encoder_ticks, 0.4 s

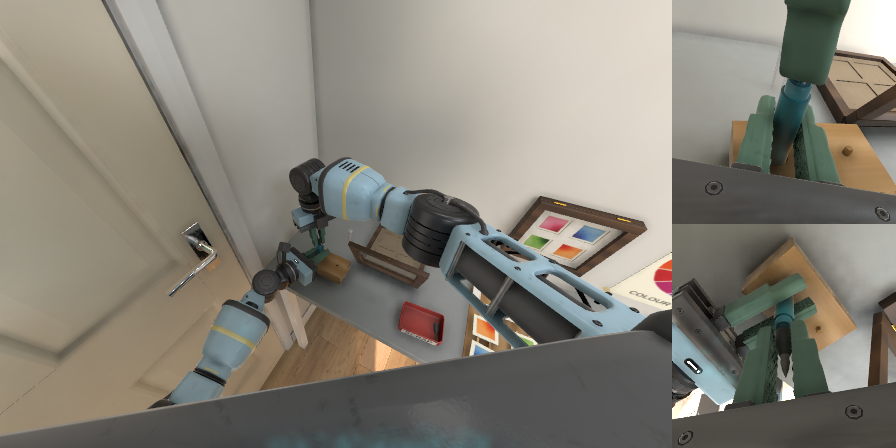R joints 87 -2 -83 43 78 -91 -160, 552 -20 126, -11 -4 -99, 43 -90 -1, 12. L joints 31 3 -28 73 81 -28 109, 560 -31 66, 61 -77 -18, -79 -62 2, 16. Torso joints 502. Base. Head -8 45. Camera 115 -11 630, 70 -10 -71, -14 -99 0
3042,2020,1104,2539,2930,1011,223,12,2400,2084,1729,2875,2974,1732,3283,16,502,0,0,2048,1958,2560

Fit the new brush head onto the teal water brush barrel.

3029,2023,1132,2528,2927,1014,406,8,2401,2084,1729,2874,2975,1732,3283,8,502,0,0,2048,1958,2560
